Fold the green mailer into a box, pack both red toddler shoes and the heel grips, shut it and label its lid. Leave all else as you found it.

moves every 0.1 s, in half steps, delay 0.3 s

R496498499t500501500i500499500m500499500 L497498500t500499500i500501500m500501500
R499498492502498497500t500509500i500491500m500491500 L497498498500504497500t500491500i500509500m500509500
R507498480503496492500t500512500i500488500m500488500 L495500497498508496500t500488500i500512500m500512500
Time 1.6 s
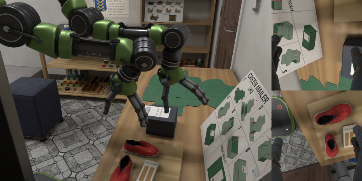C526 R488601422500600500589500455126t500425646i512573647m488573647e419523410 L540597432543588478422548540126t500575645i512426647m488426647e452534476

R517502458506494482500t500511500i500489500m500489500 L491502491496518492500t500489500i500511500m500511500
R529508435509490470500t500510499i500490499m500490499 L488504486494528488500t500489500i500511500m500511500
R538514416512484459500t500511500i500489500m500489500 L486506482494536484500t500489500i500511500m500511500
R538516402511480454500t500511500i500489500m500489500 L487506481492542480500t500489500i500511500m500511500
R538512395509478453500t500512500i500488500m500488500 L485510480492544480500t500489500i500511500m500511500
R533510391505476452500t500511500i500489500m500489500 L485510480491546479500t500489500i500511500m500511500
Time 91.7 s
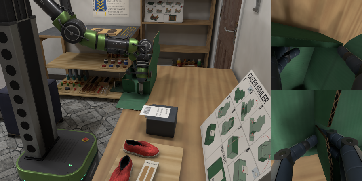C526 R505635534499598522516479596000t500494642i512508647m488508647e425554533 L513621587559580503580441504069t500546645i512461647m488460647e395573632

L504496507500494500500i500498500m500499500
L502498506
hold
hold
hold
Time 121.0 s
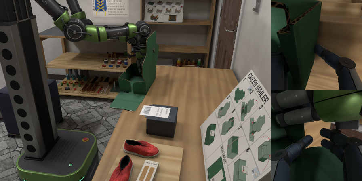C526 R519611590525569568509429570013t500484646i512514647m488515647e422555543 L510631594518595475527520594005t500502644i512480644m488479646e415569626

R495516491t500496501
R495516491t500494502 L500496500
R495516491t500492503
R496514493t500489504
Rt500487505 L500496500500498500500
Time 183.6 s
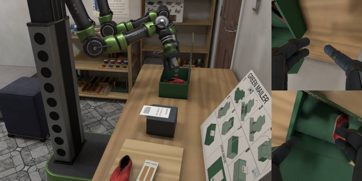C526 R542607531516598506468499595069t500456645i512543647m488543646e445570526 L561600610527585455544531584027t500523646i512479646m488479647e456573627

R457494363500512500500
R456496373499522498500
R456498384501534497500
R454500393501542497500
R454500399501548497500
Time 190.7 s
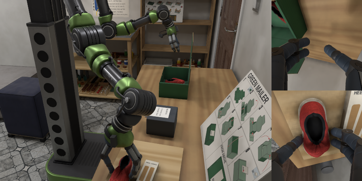C526 R486631390506598480595488470049t500467645i512533647m488533647e455548466 L561600610527585455544531584027t500523646i512479646m488479647e455573627

Rt500503499i500498499m500497499
Rt500511498i500495499m500492499
Rt500518496i500490498m500488498
Rt500518495i500488497m500487497
Ri500487497m500486497
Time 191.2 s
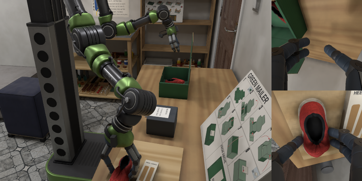C526 R486631390506598480595488470045t500468645i512529647m488532646e455548466 L561600610527585455544531584027t500523646i512479646m488479647e455573627

Rt500516496
Rm500485497
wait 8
R499486503
R499472503
R499446504500496500500
R501422508499494498500
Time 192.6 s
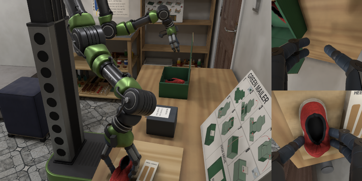C526 R486631390506598480595488470043t500470645i512529647m488532647e455548466 L561600610527585455544531584027t500523646i512479646m488479647e455573627

R501406516497484499500
R504404530496474499500
R506414544495462497500
R510428556495454497500
R517448570497450499500
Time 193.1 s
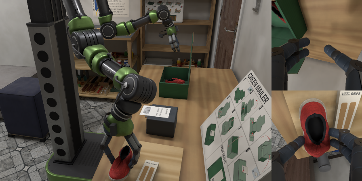C526 R487618392508598480596488476043t500470645i512529647m488532647e452553471 L561600610527585455544531584027t500523646i512479646m488479647e455573627

R525464582498446501500
R533478592498446501500
R539488599500446500500
R540492603500446500500
R540494603501446502500
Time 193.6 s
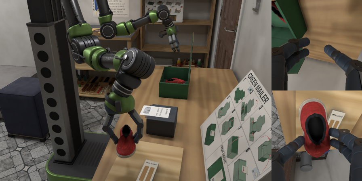C526 R491608405515597481599487508043t500470645i512529647m488532647e447562484 L561600610527585455544531584027t500523646i512479646m488479647e455573627

R541496604501446502500
R541496604500446500500
R543496604500446500500
R542496602500446500500
R542496602500446500500
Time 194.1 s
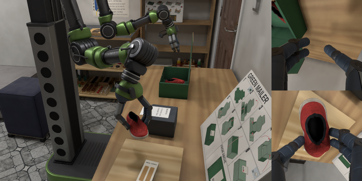C526 R499607424519597488590488542043t500470645i512529647m488532647e443568497 L561600610527585455544531584027t500523646i512479646m488479647e456573627

R542496602500446500500
R543496604502446499500
R543494604503446501500
R541496604503446501500
R542494602500446500500
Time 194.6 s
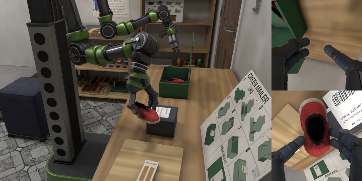C526 R508606443522597495570488571043t500470645i512529647m488532647e439571507 L561600610527585455544531584027t500523646i512479646m488479647e456573627

R542496602500446500500
R542496602500446500500
R542496602502446499500
R542496602502446499500
R544496601502446499500
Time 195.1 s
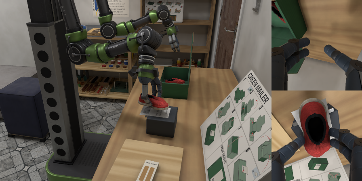C526 R516606463522598503541488591043t500470645i512529647m488532647e436572513 L561600610527585455544531584027t500523646i512479646m488479647e456573627

R544494601500446500500
R544494601500446500500
R542496602501446502500
R543496604503446501500
R543496606503448501500
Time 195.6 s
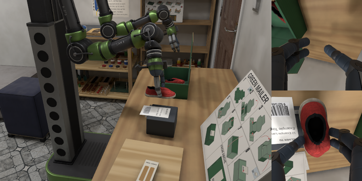C526 R524605482518598510507488599043t500470645i512529647m488532647e435573516 L561600610527585455544531584027t500523646i512479646m488479647e456573627

R545496610502454499500
R546496615502464499500
R548500625500476500500
R551500635
R551500643
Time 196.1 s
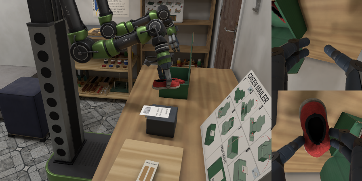C526 R533605503513598516475487596043t500470645i512529647m488532647e438572518 L561600610527585455544531584027t500523646i512479646m488479647e456573627

R550502646502498499500
R548506638
R543510623
R534514596
R524516566
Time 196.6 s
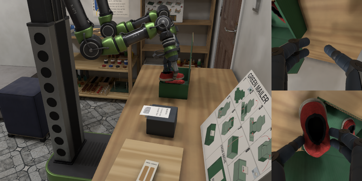C526 R543606529512598517469488594043t500470645i512529647m488532647e448570524 L561600610527585455544531584027t500523646i512479646m488479647e456573627

R513512538
hold
hold
hold
hold
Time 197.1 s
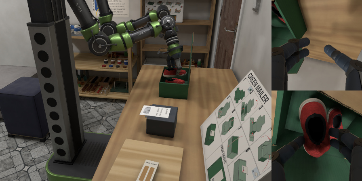C526 R548608542512598517469487594043t500470645i512529647m488532647e453567529 L561600610527585455544531584027t500523646i512479646m488479647e455573627

hold
hold
R497500497
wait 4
R497508499
R497520499
R497540499
R497558499
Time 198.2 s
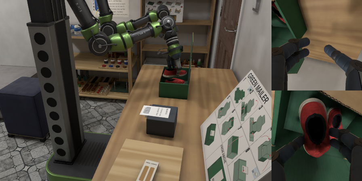C526 R548609542512598517469487594043t500470645i512529647m488532647e453567529 L561600610527585455544531584027t500523646i512479646m488479647e455573627

R497570499
R497578499
R497576499
R497568499
R497554499
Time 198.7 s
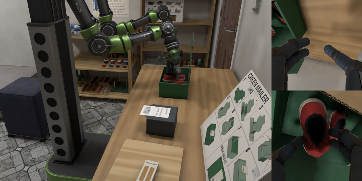C526 R548618542512598517470487594043t500470645i512529647m488532647e452568528 L561600610527585455544531584027t500523646i512479646m488479647e455573627

R498542501
R498528501
R498518501
hold
hold
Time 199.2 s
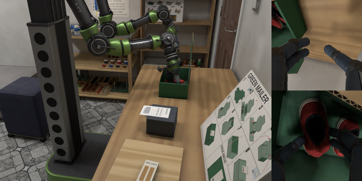C526 R548630542512598517469487594043t500470645i512529647m488532647e452568528 L561600610527585455544531584027t500523646i512479646m488479647e455573627

hold
R497500499
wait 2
Rt500507499i500493499m500492499
Rt500501500i500499500m500499500
Rt500499500i500502500m500502500
